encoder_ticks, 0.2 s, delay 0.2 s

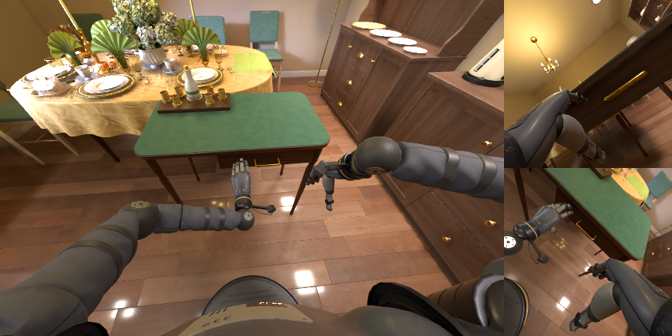R joints 82 75 -88 139 66 -74 60, 378 -243 851, -24 0 -97, 96 13 -24, 95, tips 15 -8 124, 21 102 125, 4 102 125, -12 103 121, -28 101 104. L joints 53 9 -109 79 -39 -85 118, 586 -26 702, 81 -1 -59, -59 1 -81, 96, tips 15 8 124, 21 -107 123, 4 -120 121, -13 -102 122, -28 -102 104. Torso joints 590. Base. Head -6 50. Camera 127 -8 1297, 64 -7 -77, -11 -99 0
2983,2907,1051,3629,2799,1203,2728,95,15,-8,124,21,102,125,4,102,125,-12,103,121,-28,101,104,2651,2155,803,2948,1604,1079,3389,96,15,8,124,21,-107,123,4,-120,121,-13,-102,122,-28,-102,104,590,0,0,2048,1979,2616

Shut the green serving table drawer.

2985,2907,1053,3630,2802,1201,2728,95,15,-8,124,21,102,126,4,102,125,-13,103,121,-28,101,104,2668,2230,782,3117,1633,1032,3346,96,15,8,124,21,-103,125,4,-103,125,-13,-102,121,-28,-101,104,589,0,0,2048,1978,2616
